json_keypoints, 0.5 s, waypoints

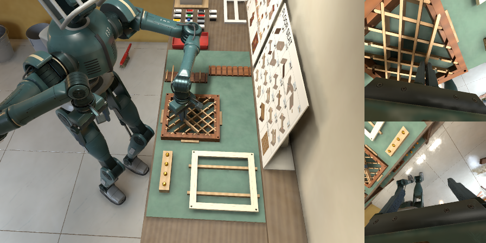R 360 -298 1188, 0 0 -100, 0 -100 0, 110. L 453 83 914, -1 0 -100, -27 -96 0, 5. Base. Camera 972 -673 2057, -35 51 -79, 84 55 -2
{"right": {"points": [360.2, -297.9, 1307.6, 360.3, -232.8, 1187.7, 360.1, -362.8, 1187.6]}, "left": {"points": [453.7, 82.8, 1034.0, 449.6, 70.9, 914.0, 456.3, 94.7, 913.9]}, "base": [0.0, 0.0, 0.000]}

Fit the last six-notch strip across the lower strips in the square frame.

{"right": {"points": [360.2, -297.8, 1307.7, 360.4, -232.8, 1187.7, 360.1, -362.8, 1187.7]}, "left": {"points": [453.0, 80.9, 1028.0, 449.3, 72.1, 908.0, 454.6, 91.4, 908.0]}, "base": [-0.1, -0.3, 0.000]}
